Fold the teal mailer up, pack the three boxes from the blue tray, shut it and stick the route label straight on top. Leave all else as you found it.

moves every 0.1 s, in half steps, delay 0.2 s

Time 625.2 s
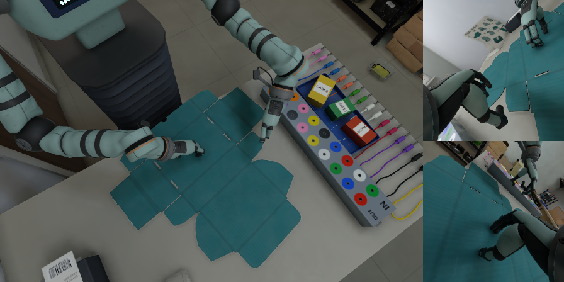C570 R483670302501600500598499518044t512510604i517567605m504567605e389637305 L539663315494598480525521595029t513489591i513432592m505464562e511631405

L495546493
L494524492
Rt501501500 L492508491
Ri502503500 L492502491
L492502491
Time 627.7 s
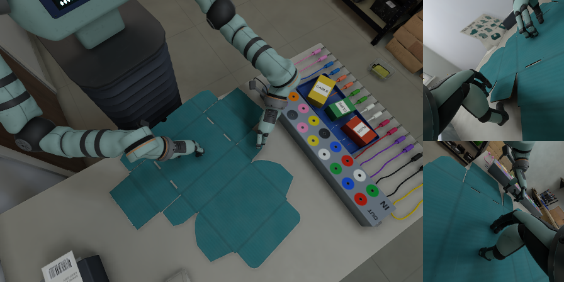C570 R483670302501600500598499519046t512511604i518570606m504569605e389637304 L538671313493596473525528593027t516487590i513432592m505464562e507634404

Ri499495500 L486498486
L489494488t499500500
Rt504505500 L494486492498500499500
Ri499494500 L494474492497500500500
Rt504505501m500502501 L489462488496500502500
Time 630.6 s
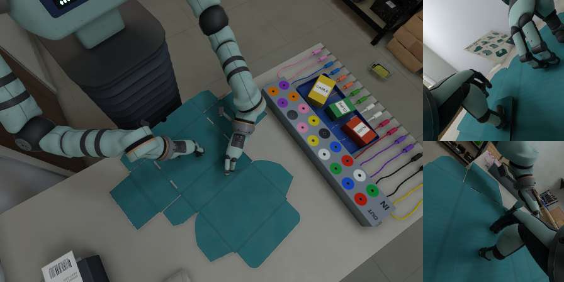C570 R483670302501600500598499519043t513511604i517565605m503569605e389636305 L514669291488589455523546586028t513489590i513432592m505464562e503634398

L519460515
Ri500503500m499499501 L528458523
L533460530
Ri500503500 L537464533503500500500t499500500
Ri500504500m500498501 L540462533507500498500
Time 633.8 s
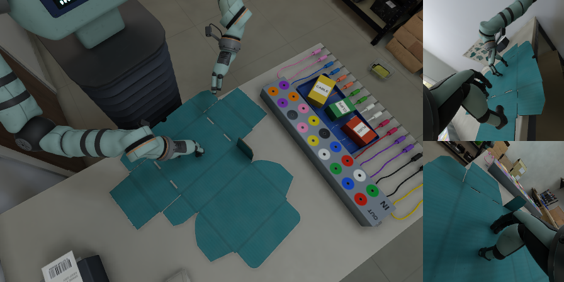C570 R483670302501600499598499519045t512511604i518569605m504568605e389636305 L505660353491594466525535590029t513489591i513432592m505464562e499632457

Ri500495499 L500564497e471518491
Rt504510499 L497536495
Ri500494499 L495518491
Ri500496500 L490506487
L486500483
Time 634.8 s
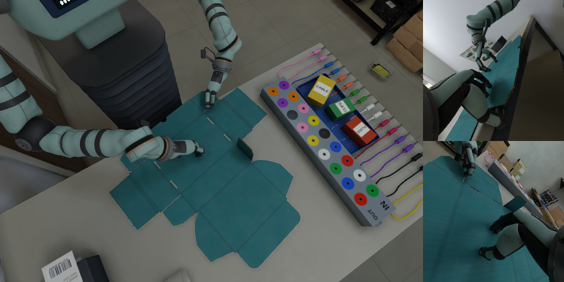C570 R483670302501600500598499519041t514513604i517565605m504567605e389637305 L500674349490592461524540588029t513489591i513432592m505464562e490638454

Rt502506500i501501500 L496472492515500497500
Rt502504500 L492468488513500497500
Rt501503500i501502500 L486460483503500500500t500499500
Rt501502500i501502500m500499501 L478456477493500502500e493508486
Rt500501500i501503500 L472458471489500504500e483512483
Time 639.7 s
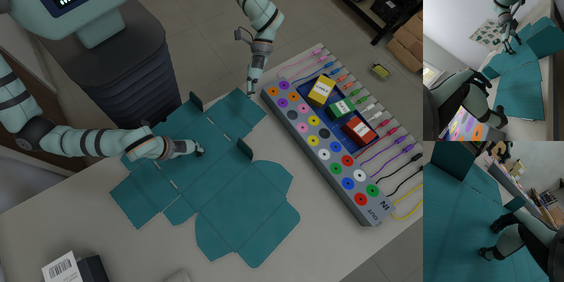C570 R483670302501600500598499519044t513512604i518569605m503569605e389637305 L533662351496597478515522596029t513489591i513432592m505464562e511629448

Ri500496500 L494544492
Rt501505500 L492518491503500497500
Rt500503500m501497501 L490504490e488510493
Ri500495500 L489502488
Rt500501501 L490502487
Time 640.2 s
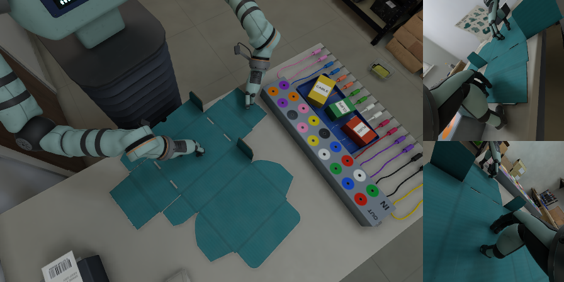C570 R483670302501600499598499519039t513516604i518568605m503568605e389636305 L532673350498599485516515598029t512489591i513432592m505464562e509632444

Rt500500501 L492500488
Rt500500501 L492494491t503499500
Rt500499501 L492488491
Rt500498501 L494482492t505499499
Ri500498500m501499501 L489474491
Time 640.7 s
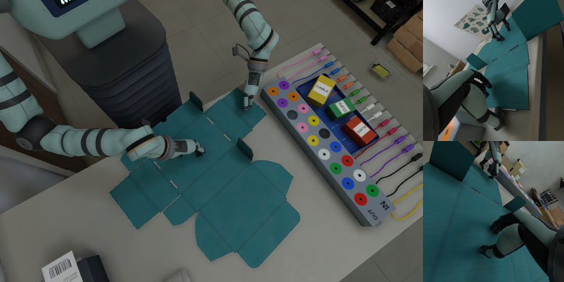C570 R483670302501600500598499518039t513515605i518566605m503567605e389636305 L531673349498599486516515598030t510490591i513432592m505464562e509632443

Rt499497500 L486466489t505498499
Rt499497500m501500501 L483464483t506497498
Rt499497500i499500500m501501501 L481464479499498502500
Rt500497500i500501500m501502501 L479466478t506497498
Ri500503500m501503501 L478472477t506497498
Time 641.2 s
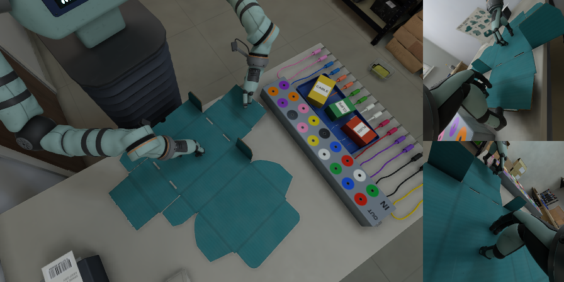C570 R483670302501600499598500518039t512513604i518564605m504564605e389636305 L529665347498599485516515598030t511490591i513432592m505464562e512630443

Rt500497500m501504501 L483484480t506497498
Rt501497501i500504501 L487494487
Rt501496501i500505501m500505501
hold
Ri501506501m500505501
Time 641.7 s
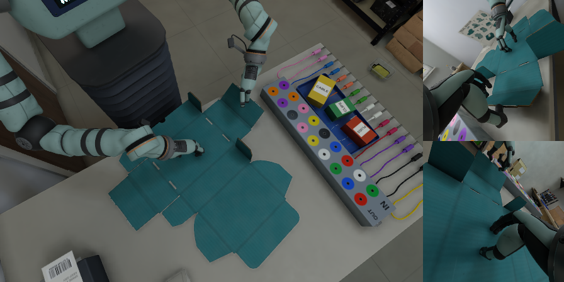C570 R483670302501600499598500519039t512513604i517564605m504566605e389636305 L526660345498599485516515598026t513487590i513432592m505464562e513629442

Rt502494501 L496506492t504501500
Ri501507501m499505501 L506516502496500502500
L519530515492500501500t504502500
Rt502493500i501508500 L528536523490498502500e472514524
Rt502492500 L530536527489498501500
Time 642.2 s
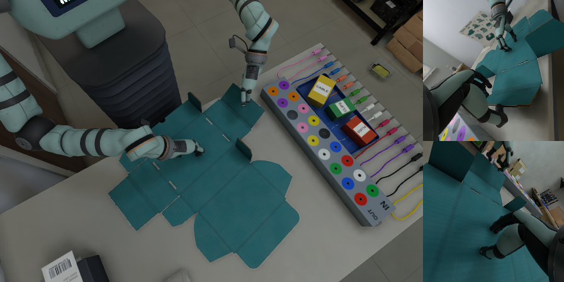C570 R483670302501600500598500519040t512514605i517565605m504568605e389636305 L528663347497598483516518597027t514488590i513432592m505464562e512629444

Ri501509500 L520532519487498503500t501502500
Rt502491500i501509500 L503530503487498503500t497501500
L490522490492500501500t496501500
Rt502491500i501508500 L486510483
Rt502490501m499503501 L486502483t498500500
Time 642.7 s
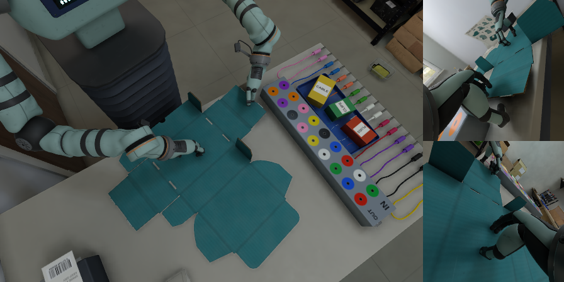C570 R483670302501600500598499519042t512513604i518567605m504568605e389636305 L531671350496596472515528595028t515489590i513432592m505464562e505633447

L487498484
L489490488500504500500
Rt503490501 L491478492500512500500
Ri500502501m500503502 L488462490500516500500
Ri500501501 L483444486499518502500
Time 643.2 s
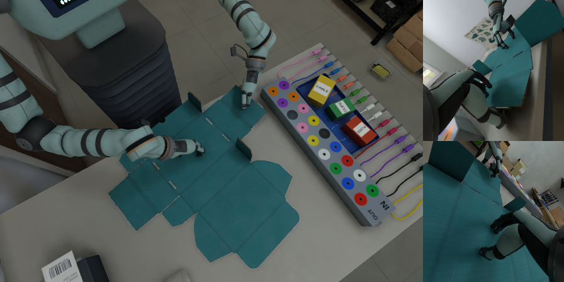C570 R483670302500600499598500519045t512512604i518572605m503567605e389636305 L528670347495596472519528594028t513489590i513432592m505464562e506633445

Rt503490500 L477434481497520503500
Rt503490500i499500500 L469430475496522502500
L461432468496522502500e529486475
Ri499499500 L455436463496522502500e525490464
Rm500505501 L450444456493520505500
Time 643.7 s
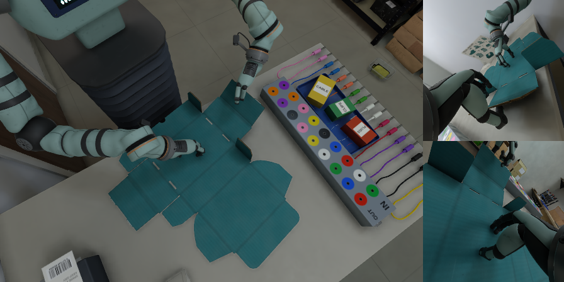C570 R483670302501600500598499519045t512511605i518571606m503567605e389636305 L521653342488595471536531588029t513489591i513432592m505464562e515628441

Rt504490500i499498500 L447452451492514506500
L442462447491508505500
Ri499497500m500506501 L441474446488504505500
L444488446489500507500
Ri498496499 L450498451491500505500e471528460
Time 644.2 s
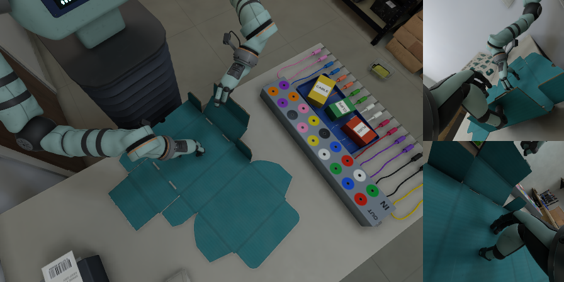C570 R483670302501600500598499519045t512511604i518570606m503566605e389636305 L506641329481592465545540580029t513489590i513432592m505464562e517629430

Rm500506501 L478500479496500502500
Ri498495499 L517498514503498500500
Rm499506501 L540500536507500498500
Ri500498500 L550506544509500495500
L553512546511498493500
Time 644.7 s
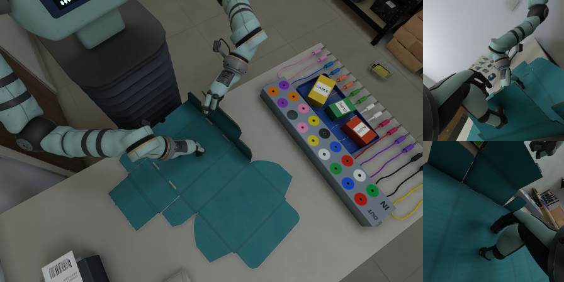C570 R483670302500600500598500519043t513511604i516567605m504568605e390636305 L503640326479591463544542579028t513489590i513432592m505464562e515631427

Ri501499501 L554514547509498495500e511482540
Ri501500501 L553494546508496496500e512478539
Rm499506502 L548468542505496497500
Ri501501501 L531468525
Ri502501501 L511486506
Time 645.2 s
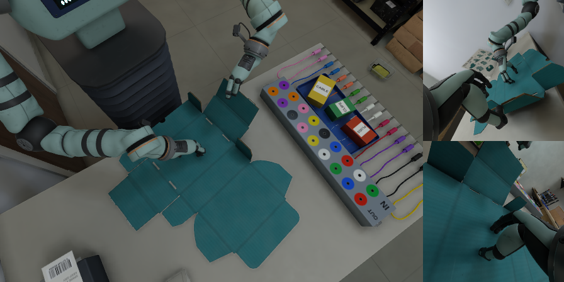C570 R483670302501600500598499519044t513511604i517566605m503569605e389636305 L519640341485594470543534584028t513489590i513432592m505464562e521623440

L501496498500498500500
Ri502501500
Ri502501500m500504501 L498498496
R493516499t501496500i502501500 L490500484504500498500
R493502499t501498500m500503501 L476502467509502495500
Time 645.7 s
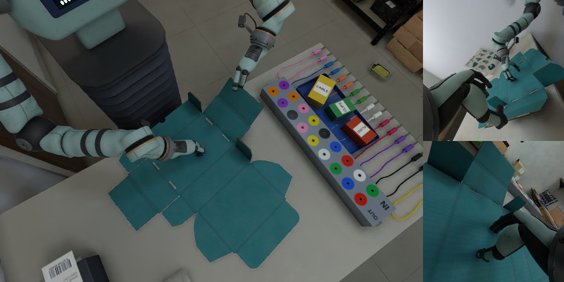C570 R483670302501600500598499519050t515505604i518567605m503570605e389637305 L521638342485594470543534584028t513489590i513432592m505464562e522622441

R494480501t500501500m500502501 L468504458512502495500
R496456499t498506500m500500501 L463502457512500495500
R495434488501500498500t497507500i499500500m500497500 L462500461511500493500
R489424473501500496500m500496499 L464500462511502493500
R485440446502498491500e490480468 L464502462509502495500
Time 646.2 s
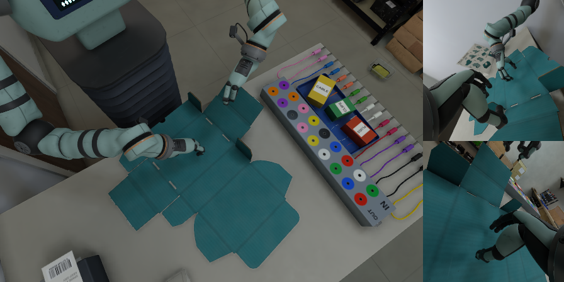C570 R483662301501600500598499519049t514507605i519568605m503571606e389634301 L513640332490597480545522587028t513489590i513432592m505464562e525621429

R482466418503498487500e481484476 L463504459509500495500
R479482403503500484500t500501500 L465504458511500493500
R478486398503500484500 L465502458511500493500e494498438
R478488398503500484500 L463504459511502493500e491500438
R478486401503500484500 L465504461511502493500
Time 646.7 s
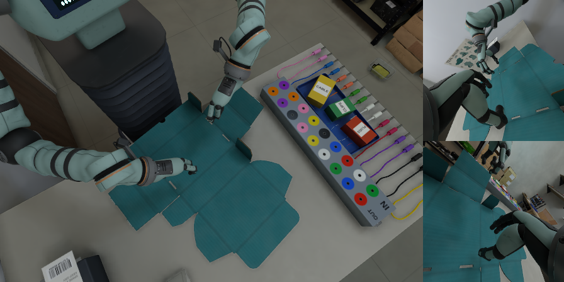C570 R479652281511599502597488519045t513510605i518568605m503568605e385630295 L505641322494599489546512588028t513489590i513432592m505464562e526620417

R479486403503500484500 L465502461509500495500
R481486404503500484500 L467502462509500495500
R485490433502500488500 L475502474508500496500
R492496475
hold
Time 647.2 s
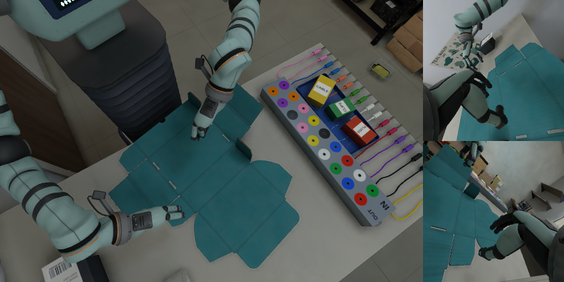C570 R474649253527596507594472519045t513511605i518568605m503568605e384623287 L495643310500600501547499588028t513489590i513432592m505464562e524617398

R501496506497502500500
hold
hold
hold
hold
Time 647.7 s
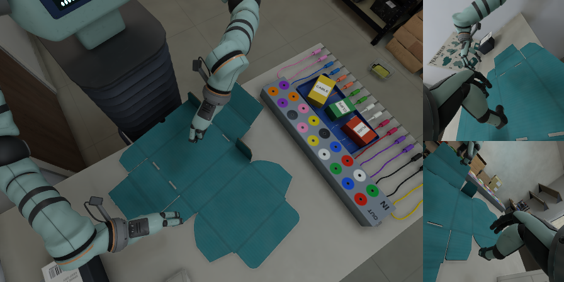C570 R474649253527596505594472519045t513511605i518568605m503568605e383623287 L495643310500600501547499588028t513489590i513432592m505464562e524617398

L499496502
R501496506 L499496504
L499496504
R499496504
hold
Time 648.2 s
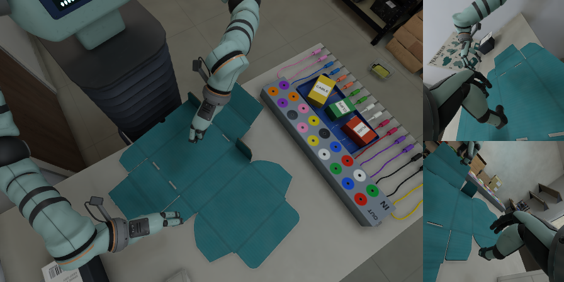C570 R474649253527596505594472519045t513511605i518568605m503568605e383623288 L495643310500600501547499588028t513489590i513432592m505464562e524617398

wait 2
Lt501502504i500497505m500500505
Lt502508510i501489511m499495521
Lt501515513i502482512m498475538
Lt498518509i503486508m498453537
Lt499514504i504490502m499455523
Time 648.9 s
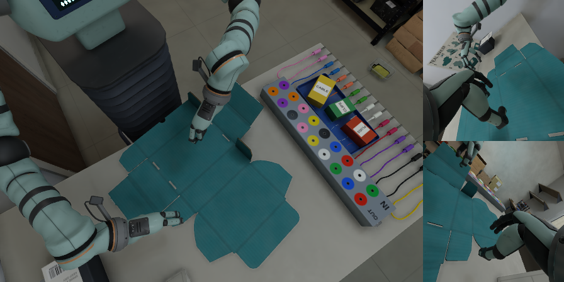C570 R474649253527596505594472519045t513511605i518568605m503568605e383623288 L495643310500600501547499588037t514493597i513425600m505463574e524617398

Lm500471508
Lt500503500m500484500
hold
Lt499501500m500495499
hold
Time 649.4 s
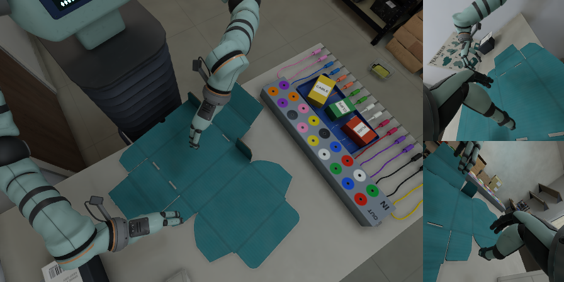C570 R474649253527596505594472519045t513511605i518568605m503568605e383623288 L495643310500600501547499588081t513510603i518411604m503412606e524617398

Rt500497501i499504501m500493498
Rt500490501i498512501m500479487
Rt500483499i496517499m501471471
Rt500482498i496517497m502476464
Rm502488470
hold
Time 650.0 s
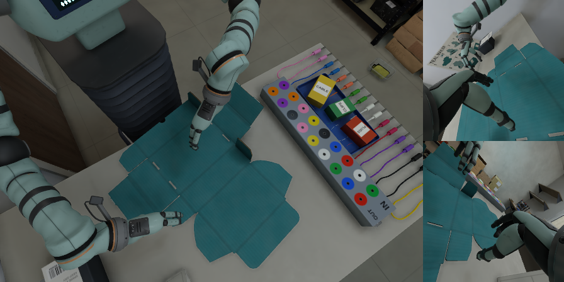C570 R474649253527596505594472519050t513499605i515581606m504544586e383623288 L495643310500600501547499588081t513511603i518411604m503411605e524617398

Rm500499493
hold
hold
R499496502t500501500i499496501 L497530503t500497501i500501500m500501500
Rt500506501i499489497 L496562505t500492501i500506501m500507500
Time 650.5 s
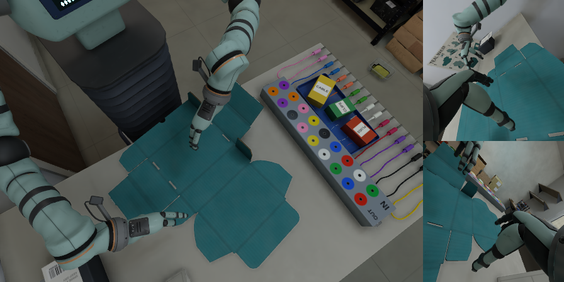C570 R474649253527596505594472519061t513490603i513589604m505537563e383623288 L495643310500600501547499588081t513511603i518411604m503410605e524617398

R499496502t500509499i499482489 L499572504t500487501i500511501m500512500
R499496502t500512494i500485487 L499572504t500488500i500514500m500512500
R497496500t500514488i501490490 L499572504t500489500i500512500m500512500e468534510
Rt500511488i500497496 L499568502t500490500i500511500m500512500
Rt500507496i500498499 L499550502t500490500i500505500m500504500
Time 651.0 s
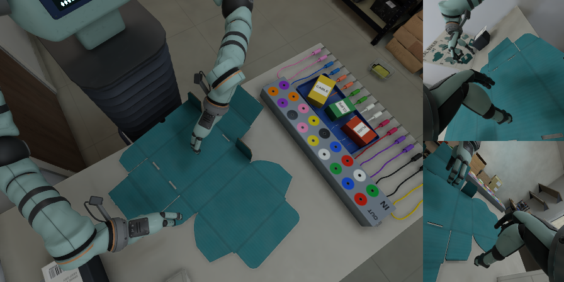C570 R473649253527596505594472519040t513501601i513570593m505536563e383623287 L495660311500600501547499588062t513498604i517424605m503422605e517626402

R499498502t500507500i501492498m500500498 L500532503t500497500m500501500
R499498502500498500500t500502498i500499500m501500500 L500524503t500498500i500502500m500501500
R499496502t500503498i500496499m500500499 L500522503t501488499i500509500m500506500
Rt500496498i500504501m500500501 Lt501484498i500511499m500506500
R501500498t500498499i500501500 L501522506i500510499
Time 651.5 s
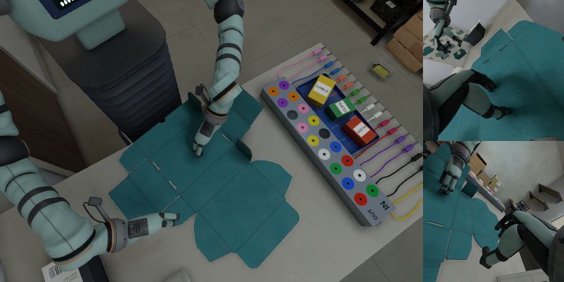C570 R473649253527596505594472519026t513512593i513564591m505536562e383623287 L495670310500600500547500588046t512490604i517432605m503430605e514628402

Rt500499498i500503500 L502524504t501486498m500504499
Lt501492499i500506500m500502500
Rt500501499 Lt501496500i500503500m500500501
Lt500500501i500502501
Lt500502501i500501501m500498501
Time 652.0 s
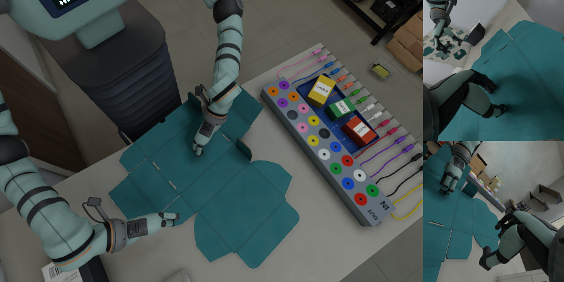C570 R473649253527596506594472519028t513511591i513567591m505536563e384623287 L494670310500600500547501588035t513483603i517435605m503436604e513629402

R503498500 Lt500503501i500500501
Lt500504501m500497500
Li500499500
Lt500505501
hold
R503520500499500504500
R503560500497502510500
R504588501497502513500 Lt500506501i500498501
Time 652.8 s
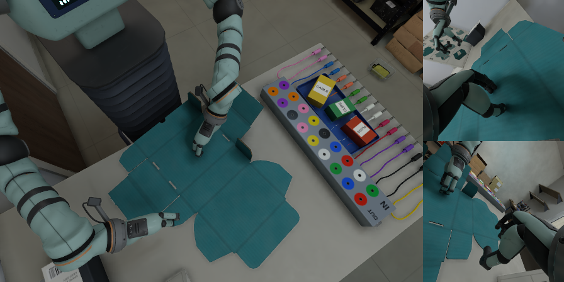C570 R473651252526596505594474519028t513511591i513567591m505536563e384623287 L494670310500600500547500588036t513482604i517435605m503434604e514629402

R506598502497500516500
R507580504497500513500
R506546505
R508520506
R511506509
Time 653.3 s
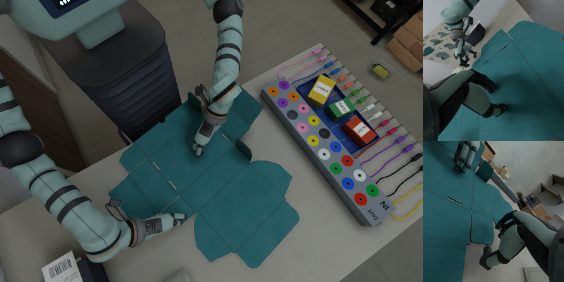C570 R474673253516599503597484519028t513511591i513567591m505536563e390626291 L494670310499600500547501588036t513483604i517435605m503434605e514629402

R511500509
R511500509
R509496508
R509492505
R507488504t502501500
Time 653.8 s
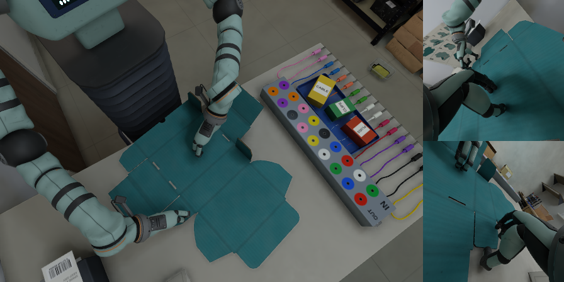C570 R475673255515599503597484519029t511510591i513567591m505536563e391626292 L494670310500600500547501588036t512483604i517435605m503433605e514629402

R506482505
R509476508t503502499
R512468510e503500500
R515464513t503503498e503500500
R520462517t504503498
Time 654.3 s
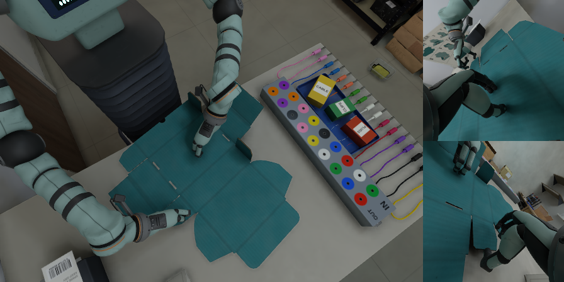C570 R476669256515599503597484520030t511509591i513567591m505536563e391626291 L494670310500600500547501588036t512484604i517436605m503433605e514629402

R520470517t505504498
hold
hold
Rt505502499
hold
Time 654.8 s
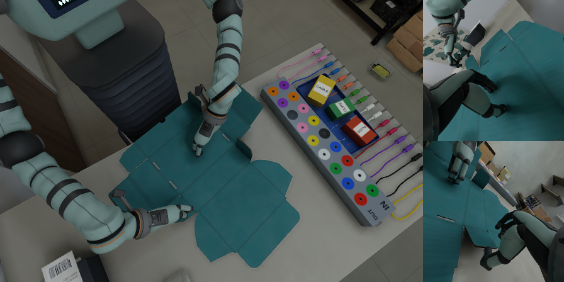C570 R478662257515599502597485520028t512511590i513567591m505536563e391625291 L494670310500600500547501588036t512484604i517436605m503433605e514629402

R497512495501500496500
R474530476503500487500
R470538473504502483500
R486534489504502483500t500499500
R506524505502500488500t497498501
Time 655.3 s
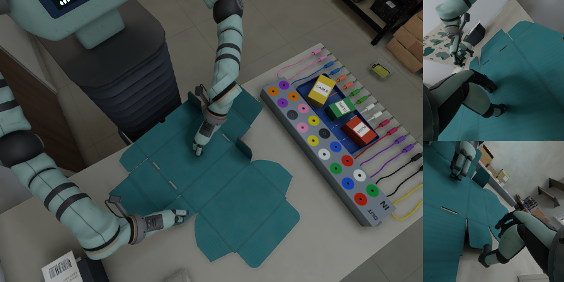C570 R474668253523597504595477519026t516513590i513567591m505536563e389627292 L495670310499600500547501588036t513483604i517435605m503433605e514629402

R515512513
R517504514
R515498513t499499500
R511490509501500498500
R508482506
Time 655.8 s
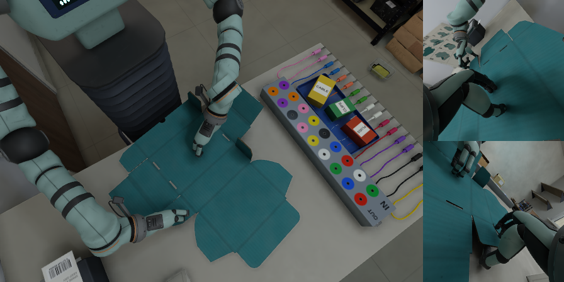C570 R477671256528596505594472519028t513511591i513567591m505536563e390629295 L495670310499600500547501588036t513483604i517435605m503433605e514629402

R509472508500500497500
R514460514501500496500
R522456521502500491500
R530458527502500488500
R534466531504500485500
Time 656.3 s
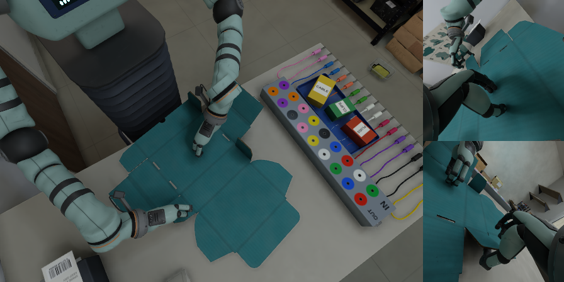C570 R480663260532595506593467519028t513511591i513567591m505536563e389629295 L494670310499600500547501588036t513483604i517435605m503433605e514629402

R536478535504500483500
R538492536504500483500
R536502535503500487500
R536512532
R534520531
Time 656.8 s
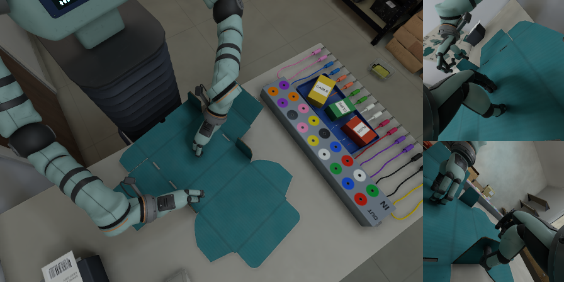C570 R490658269545589509587454517028t513511591i513567591m505536563e392633300 L494670310499600500547501588036t513483604i517435605m503433605e514629402

R528526526
R523530522
R520532517
R512530510e509500505
R508522506t500501500e500498497
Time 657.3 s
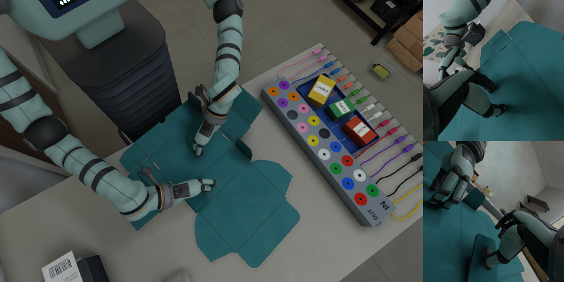C570 R497666275546589509587453517028t513511591i513567591m505536563e398634305 L494670310499600500547501588036t513483604i517435605m503433605e514629402

hold
hold
hold
R503502500501500498500
Rt500499500
hold
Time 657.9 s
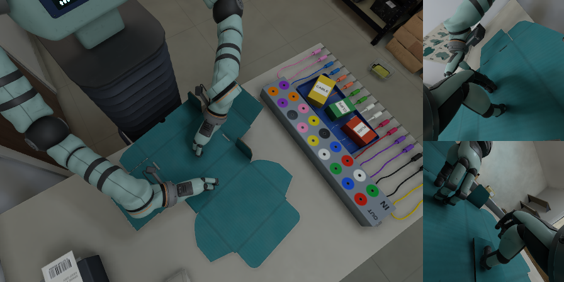C570 R498669276546589509587454517027t513512590i513567591m505536563e398634304 L494670310500600500547501588036t513483604i517435605m503433605e514629402

hold
Rt501499500
hold
R498490496
R490470490
R480458481
R473458473
